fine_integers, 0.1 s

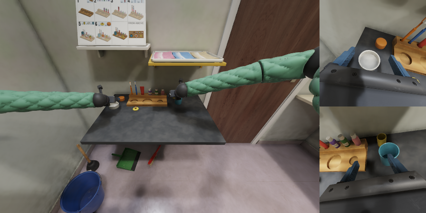R 887 -111 104, 79 13 -60, 16 -99 0, 83. L 863 378 82, 86 7 -50, 9 -100 0, 99. Base. Head 0 34. Camera 151 3 514, 82 0 -57, 0 -100 0
88748,-11100,10373,-27378,-2218,-13662,8303,86346,37781,8212,-26796,-1137,-15496,9911,0,0,0,1,6016

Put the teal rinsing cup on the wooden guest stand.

89073,-15045,9660,-27683,-1965,-13202,8303,86364,37665,8246,-26792,-1132,-15491,9911,-4,6,2,8,6016
